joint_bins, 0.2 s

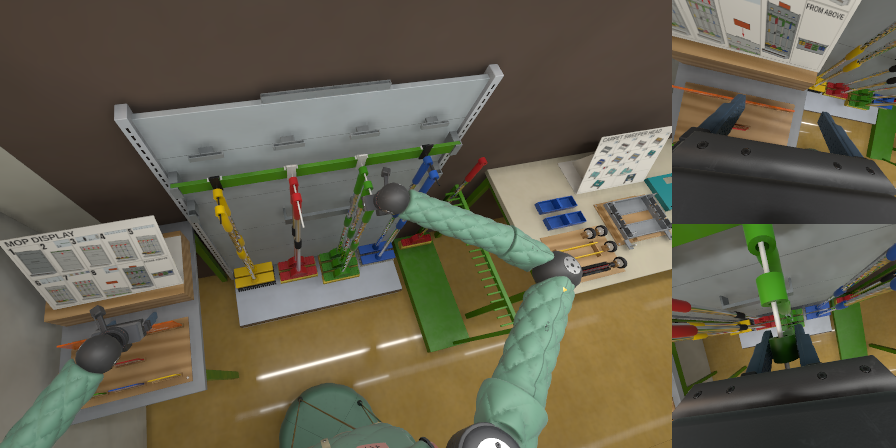R joints 75 57 -74 115 62 -83 59, 790 -288 370, 43 -2 -90, -5 -100 0, 30. L joints 75 90 -89 128 60 -55 44, 622 504 290, 51 -2 -86, -5 -100 0, 102. Torso joints 858. Base. Camera 339 67 1355, 37 -20 -91, -28 -95 9

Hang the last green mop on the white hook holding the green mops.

128 128 128 128 128 128 128 139 128 128 128 128 128 128 128 237 128 128 128 128
